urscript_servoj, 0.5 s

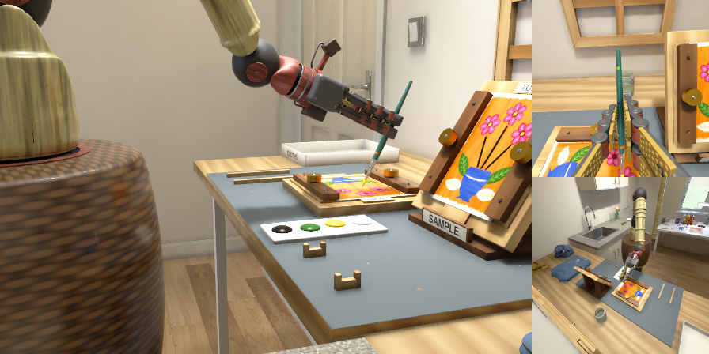R joints -12 -23 95 73 -134 38 -26, 672 6 166, 87 -28 -41, -31 -95 0, 8. Torso joints 254. Base. Camera -35 -666 270, 53 82 -21, 84 -54 -1
servoj([-0.2028, -0.3967, 1.6597, 1.2791, -2.3325, 0.6641, -0.4599])
rq_move(239)
set_torso([0.254])
set_base([0.000, 0.000, 0.0000])

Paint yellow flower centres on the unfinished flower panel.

servoj([-0.1801, -0.3829, 1.6684, 1.2566, -2.3617, 0.6568, -0.4463])
rq_move(254)
